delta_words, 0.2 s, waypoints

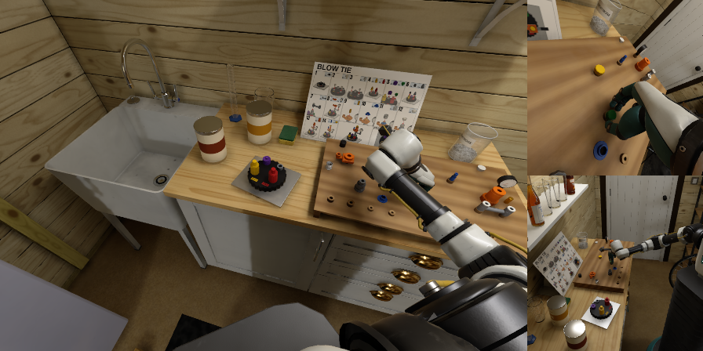R 433 570 451, 0 100 0, 99 0 11, 28, tips 15 25 124, 23 69 125, 6 68 125, -10 40 66, -21 39 59. Base. Head -21 48. Camera 1548, 0 75 67, 100 0 0

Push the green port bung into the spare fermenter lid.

R down 3 tipaway 0 close 7t500504500i500496500m500495500r500500500l500500500 B500500500
